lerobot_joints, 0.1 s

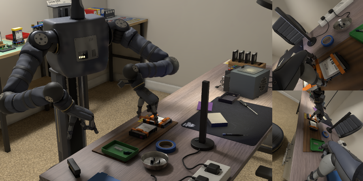R joints 39 43 -21 92 -97 92 129, 528 -267 114, 0 0 -100, 23 97 0, 67, tips 15 -10 124, 15 100 126, 6 44 74, -10 40 66, -22 39 59. L joints 58 28 -75 115 27 -104 92, 494 81 68, -1 -1 -100, -94 -33 2, 54, tips 15 0 126, 15 -94 127, 6 -43 69, -10 -40 60, -21 -40 55. Torso joints 622. Base. Camera 1704 -905 798, -74 57 -36, 61 79 -1
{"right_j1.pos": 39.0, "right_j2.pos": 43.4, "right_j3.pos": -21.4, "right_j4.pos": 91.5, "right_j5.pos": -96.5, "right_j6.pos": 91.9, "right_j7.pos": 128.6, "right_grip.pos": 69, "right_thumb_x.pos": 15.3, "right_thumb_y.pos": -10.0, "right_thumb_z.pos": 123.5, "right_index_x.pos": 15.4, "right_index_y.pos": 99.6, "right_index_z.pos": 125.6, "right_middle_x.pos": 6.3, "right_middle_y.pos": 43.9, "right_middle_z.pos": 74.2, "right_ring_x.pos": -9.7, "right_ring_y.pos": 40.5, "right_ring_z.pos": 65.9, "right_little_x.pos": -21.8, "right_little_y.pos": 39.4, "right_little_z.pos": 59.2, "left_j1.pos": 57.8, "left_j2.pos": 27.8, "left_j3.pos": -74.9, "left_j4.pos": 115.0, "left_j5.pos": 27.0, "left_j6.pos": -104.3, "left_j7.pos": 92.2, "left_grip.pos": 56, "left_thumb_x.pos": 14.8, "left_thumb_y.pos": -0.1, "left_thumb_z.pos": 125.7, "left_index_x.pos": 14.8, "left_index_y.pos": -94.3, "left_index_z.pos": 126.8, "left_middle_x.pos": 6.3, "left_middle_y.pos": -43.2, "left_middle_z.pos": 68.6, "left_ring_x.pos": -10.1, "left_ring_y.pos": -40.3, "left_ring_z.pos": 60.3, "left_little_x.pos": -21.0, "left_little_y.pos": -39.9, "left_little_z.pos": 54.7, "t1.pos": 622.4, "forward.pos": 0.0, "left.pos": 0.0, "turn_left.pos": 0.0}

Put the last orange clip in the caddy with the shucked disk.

{"right_j1.pos": 39.0, "right_j2.pos": 43.4, "right_j3.pos": -21.4, "right_j4.pos": 91.5, "right_j5.pos": -96.5, "right_j6.pos": 91.9, "right_j7.pos": 128.6, "right_grip.pos": 70, "right_thumb_x.pos": 15.3, "right_thumb_y.pos": -9.9, "right_thumb_z.pos": 123.5, "right_index_x.pos": 15.4, "right_index_y.pos": 103.7, "right_index_z.pos": 123.9, "right_middle_x.pos": 6.3, "right_middle_y.pos": 43.9, "right_middle_z.pos": 73.6, "right_ring_x.pos": -9.7, "right_ring_y.pos": 40.5, "right_ring_z.pos": 65.9, "right_little_x.pos": -21.3, "right_little_y.pos": 39.5, "right_little_z.pos": 58.7, "left_j1.pos": 57.8, "left_j2.pos": 27.8, "left_j3.pos": -75.0, "left_j4.pos": 115.0, "left_j5.pos": 27.0, "left_j6.pos": -104.2, "left_j7.pos": 92.2, "left_grip.pos": 41, "left_thumb_x.pos": 15.3, "left_thumb_y.pos": -9.2, "left_thumb_z.pos": 126.8, "left_index_x.pos": 16.3, "left_index_y.pos": -86.5, "left_index_z.pos": 128.4, "left_middle_x.pos": 6.3, "left_middle_y.pos": -42.8, "left_middle_z.pos": 73.1, "left_ring_x.pos": -10.2, "left_ring_y.pos": -40.4, "left_ring_z.pos": 58.9, "left_little_x.pos": -20.7, "left_little_y.pos": -39.8, "left_little_z.pos": 54.2, "t1.pos": 622.4, "forward.pos": 0.0, "left.pos": 0.0, "turn_left.pos": 0.0}
